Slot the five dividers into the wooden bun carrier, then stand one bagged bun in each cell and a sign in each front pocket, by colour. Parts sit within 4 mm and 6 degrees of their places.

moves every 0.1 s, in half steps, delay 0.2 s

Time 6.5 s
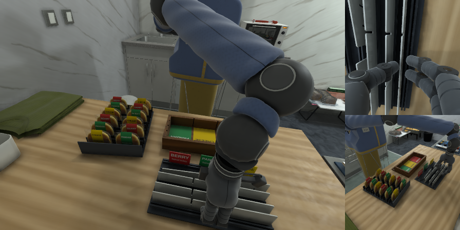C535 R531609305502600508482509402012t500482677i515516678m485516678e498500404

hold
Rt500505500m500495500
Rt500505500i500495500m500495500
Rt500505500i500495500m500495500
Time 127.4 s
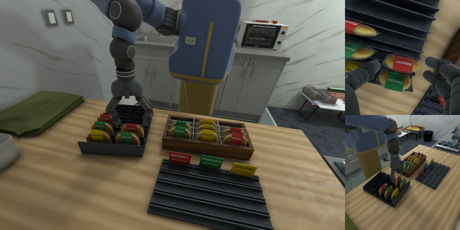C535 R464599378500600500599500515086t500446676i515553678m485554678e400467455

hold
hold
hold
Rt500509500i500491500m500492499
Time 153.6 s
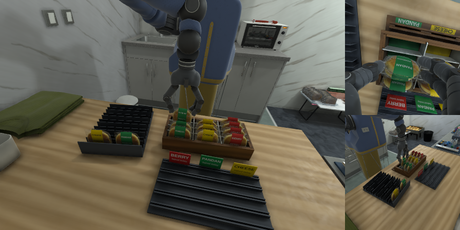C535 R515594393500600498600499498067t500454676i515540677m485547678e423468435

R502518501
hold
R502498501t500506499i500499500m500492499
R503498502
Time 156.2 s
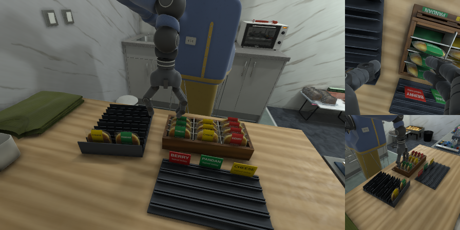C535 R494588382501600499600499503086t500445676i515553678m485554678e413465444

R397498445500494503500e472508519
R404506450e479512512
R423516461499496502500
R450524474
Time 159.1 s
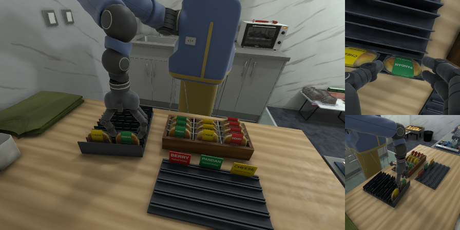C535 R461600365500600500600500509075t500451677i515546678m485550678e402474449

R550436533e510468510
R577440551500504500500i500498500m500492499e513468506
R596442562500506500500e518468503
R601446568e523470499
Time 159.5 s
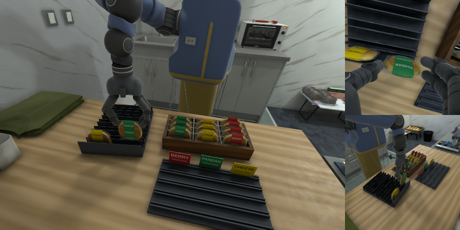C535 R469586370500600499600500508073t500452677i515544678m485550678e404464452

R603450569503506500500e528472495
R603452569501506498500e530472492
R604460568501506498500t500506500e532476489
R601472568501506498500e534482482
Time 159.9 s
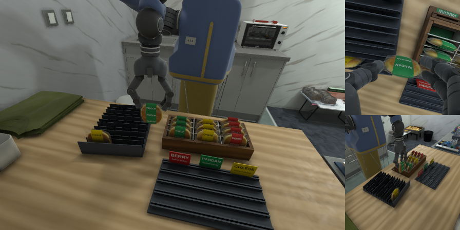C535 R489576384500600499600500503071t500452676i515543678m485549678e410457452

R591492561e534496475
R578510552501504498500e531506470
R560536540t500506499i500498499m500491499e524522466
R544552528501504498500e515534464
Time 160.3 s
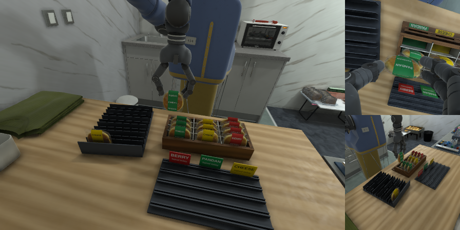C535 R509571397500600498600500500070t500453677i515543678m485549678e418454447

R526558518e507540469
R515550510501502498500e502538477
R507530505e496524488
hold
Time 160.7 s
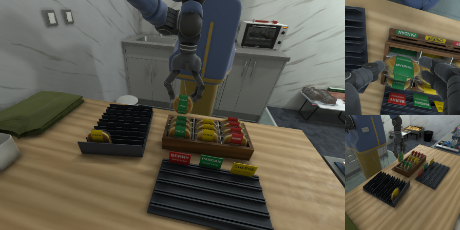C535 R516582402500600499600500498068t500454677i515541677m485549678e421460440

hold
hold
R502518501497498500500
R500540500496496499500
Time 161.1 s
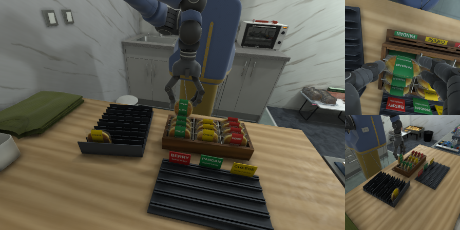C535 R517585402500600499600499497068t500454676i515541677m485548678e421461440

R502556501497496500500
R502554501
R503548502e500532483
R503536502e498524489
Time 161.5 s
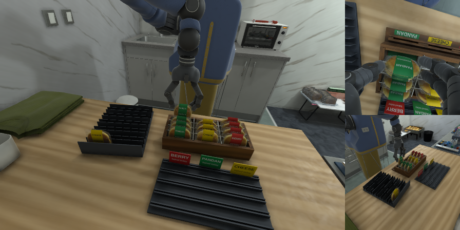C535 R516592402501600498600499499067t500454676i515541677m485548678e421466437

R503518502t500506500i500499501m500492500
hold
hold
hold
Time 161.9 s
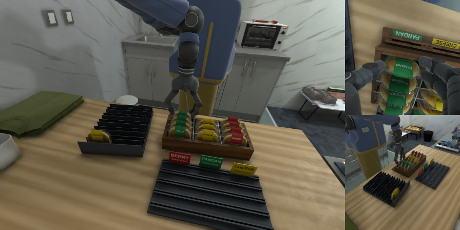C535 R516601402500600498600500500067t500455676i515541677m485547678e422471434

R502498501t500504499m500493499
Rt500501500m500498500
Rt500499500i500501500m500501500
Rt500498500i500503500m500503500
Rt500496500i500504500m500504500
Rt500495500i500505500m500504500
Rt500492500i500511500m500507500
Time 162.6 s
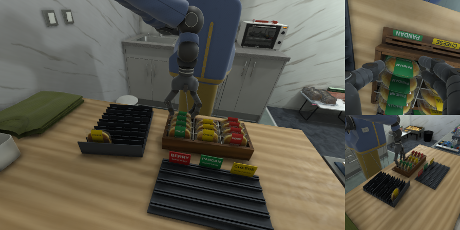C535 R516601402500600497600500499069t500454677i515541678m485549678e422471434

Ri500510500m500504500
Rm500501500
hold
R502494501
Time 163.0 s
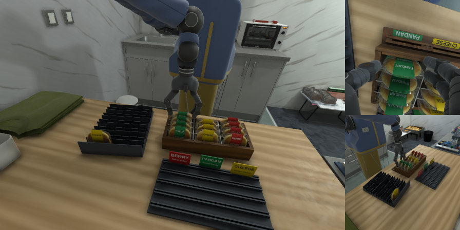C535 R516600402500600497600500499085t500446677i515551678m485555678e422471434

R500474500
R494452498
R474442489500498500500
R447450478e457474543
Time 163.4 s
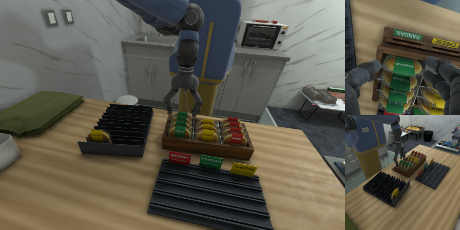C535 R515596401500600497600500499086t500445677i515553678m485554678e421468436

R416466463500498500500e442486552
R397482455502496501500e434500552
R388492451502496501500e436510550
R386494450502496501500e443510546
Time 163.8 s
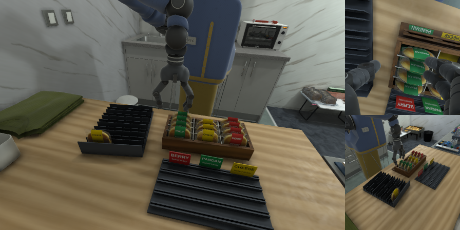C535 R499588395501600498600499502086t500445677i515553678m485554678e410465447

R386496450e447510544
R386496450499496502500e456510538
R385498451500496503500e461510534
R387498452500496503500e468510529
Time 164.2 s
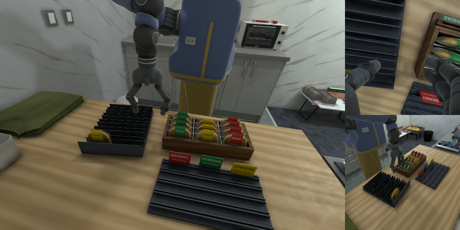C535 R475588384501600499600499504086t500445677i515553678m485554678e399466456

R386498450500496503500e473510525
R386496450e479508519
R393502454499498502500
R405508458499498502500
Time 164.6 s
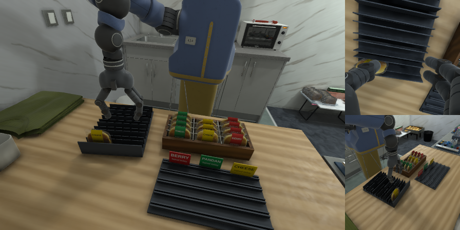C535 R453588375501600500600499507086t500445677i515553678m485554678e394468461

R430520471
R461524482500498503500
R487518494
hold
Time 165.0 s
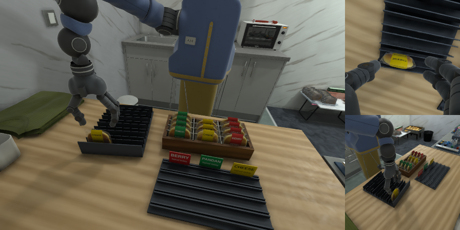C535 R435591368502600500600498508086t500445677i515553678m485554678e391471463

R503496502
hold
R502500501497500500500
R502516501497502500500
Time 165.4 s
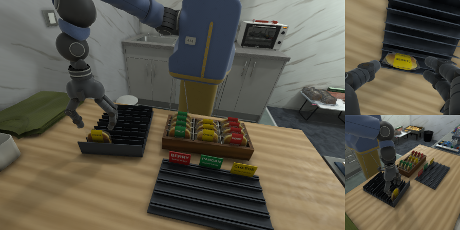C535 R434593367501600500600499509086t500445677i515553678m485554678e391472462

R503534502497502500500e495520494
R503538502
R503532502
R503518502
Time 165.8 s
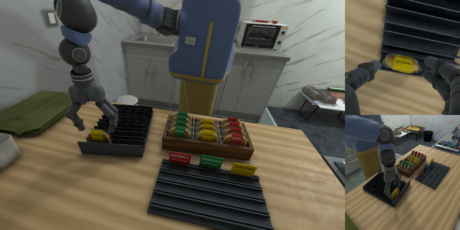C535 R434599367500600499600500508086t500445677i515553678m485554678e390475461

hold
hold
hold
R503496500t500508500i500492500m500492500
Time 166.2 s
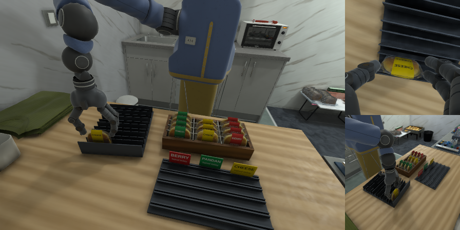C535 R434601367500600499600500508086t500445677i515553678m485554678e389476461

Rt500512500i500488500m500488500
Rt500512500i500488500m500488500
Rt500500499i500501500m500499500
Rt500502499i500503500m500496499
Rt500503499i500503500
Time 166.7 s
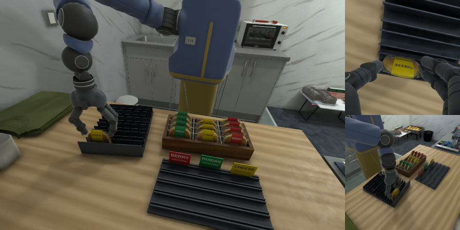C535 R434601367500600499600500508074t500450677i515543678m485551679e389476461

R502484501t500506499i500498499m500494499
R502462501i500498500
R506442502i500498500m500494500
R512432504t500505500i500498500m500493500e509468509
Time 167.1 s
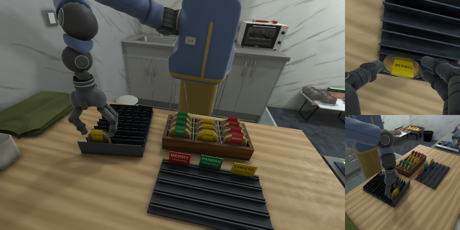C535 R433600367501600499600500508075t500451676i515545678m485550678e389475462

R534436511t500505500e514466505
R568446521502502501500t500505500e519470497
R599458530502504501500e525478486
R621464533e530480477
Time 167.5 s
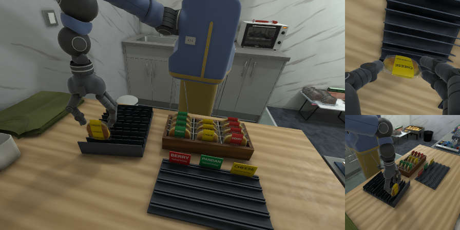C535 R436588368501600498600499508073t500451676i515543678m485550678e391469464

R628470536500502500500e534482472
R632472539501504498500t500505500i500499500m500492499e539484469
R632472539501504498500e543484467
R632472539501504498500t500506499i500498500m500492499e548484463
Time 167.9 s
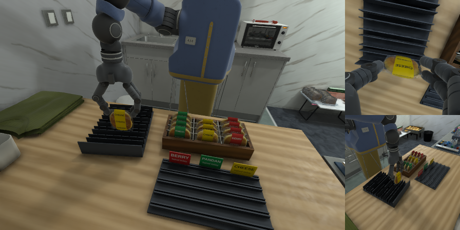C535 R463580375500600498600501506072t500452676i515543678m485549678e400462458

R632472539e553484459
R632472539501504498500e556484459
R632472539501504498500t500506500i500498500m500491500e561484458
R633474537501504498500e567484457
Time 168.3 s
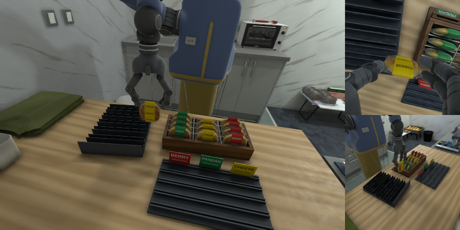C535 R486576382500600498600501503070t500453676i515541678m485549678e408459452

R633478537501504498500e571488454
R633486540e577494453
R626498537501502498500e575500452
R614512533501502498500t500507499i500499500m500491499e572510453
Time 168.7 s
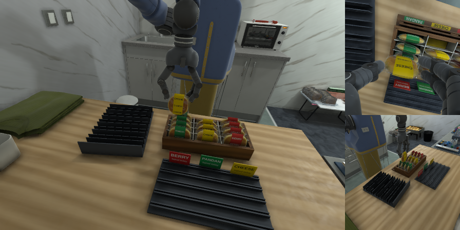C535 R517571390500600499600500500068t500454677i515540678m485548678e428454440

R595528528501504498500e561520455
R574546523e548534456
R550554516e532540461
R528556510e516540470
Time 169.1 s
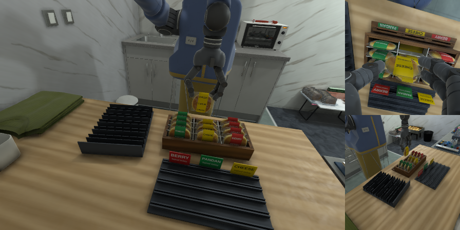C535 R539575397500600499600500498066t500455677i515539678m485548678e442456431

R513542506e504532481
R505520503e497518490
Re494506498
hold
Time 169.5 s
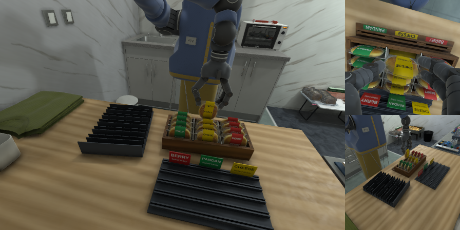C535 R544585398500600500600500498066t500455677i515539678m485547678e445462426

hold
R503520500498502499500i500498500m500491499
R502542501
R502556501498502499500
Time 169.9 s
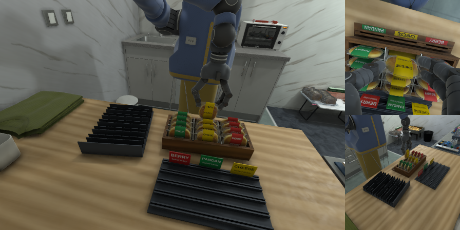C535 R544585398500600500600500498065t500455676i515539678m485547678e445462426

R502554501e503536482
R503548502
R503536502
R502518501
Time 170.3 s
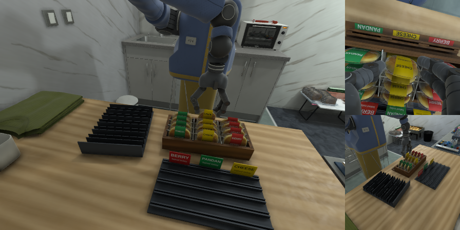C535 R544597398501600499600499496064t500455676i515537678m485546678e446470422

hold
R502498501
hold
hold
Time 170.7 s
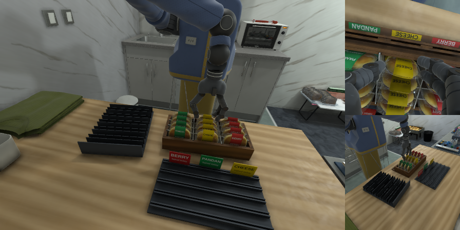C535 R544601398501600498600499496064t500456676i515537678m485546678e445472421

hold
hold
R502500501
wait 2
Rt500505500m500493500
Rt500502500m500498500
Rt500499500i500501500m500501500
Rt500497500i500503500m500502500
Rt500496500i500504500m500503500
Rt500495500i500505500m500504500
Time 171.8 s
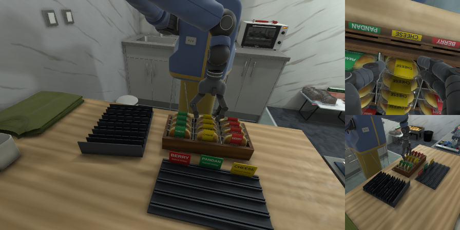C535 R544601398501600498600499496065t500455677i515538678m485547678e446472421

Rt500490500i500514500m500509500
Rt500493500
Rm500504500
Rm500499500
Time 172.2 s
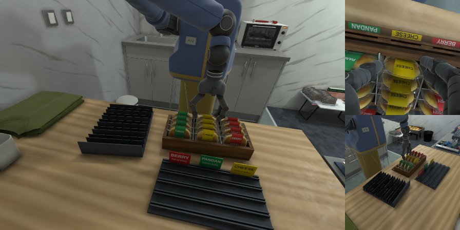C535 R544601398501600498600499496084t500446677i515549678m485555678e445472421

R503494500m500497500
R504472498
R507450490
R516444467
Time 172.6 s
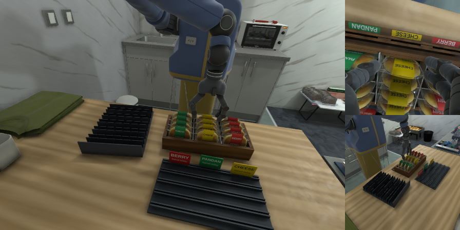C535 R544600398501600498600499496086t500445677i515553678m485554678e445472421

R526454438e533478499
R539472405e556488486
R549488385502502501500e572504474
R552500377e581518469
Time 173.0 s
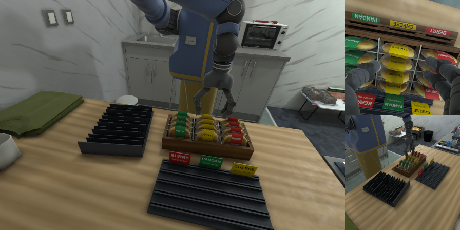C535 R549590385501600499600499496086t500445677i515553678m485554678e452466422

R551502375e585522469
R550504376e591524471
R549506378497502500500e598528471
R546516388
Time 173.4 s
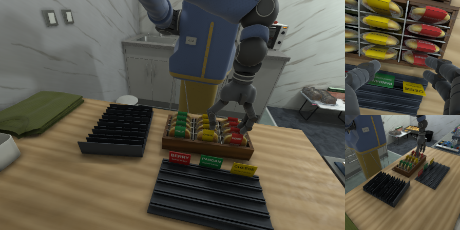C535 R557590363501600501600499495086t500445677i515553678m485554678e465468417

R540528401
R527540433497500500500
R515540464
R505526489
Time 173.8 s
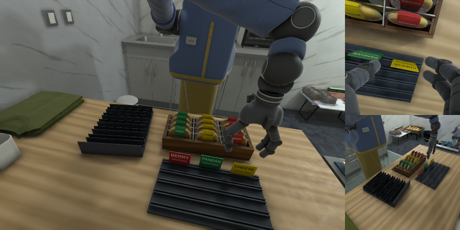C535 R566594340501600501600499495086t500445677i515553678m485554678e484475411

hold
hold
hold
hold
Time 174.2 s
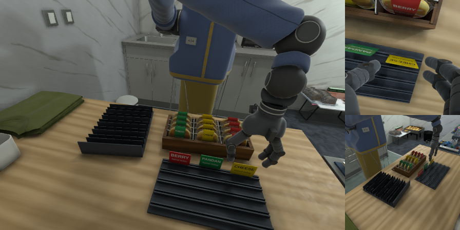C535 R567599337501600500600499495086t500445677i515553678m485554678e489480409

hold
hold
R500498503
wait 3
R499516504
R499534504
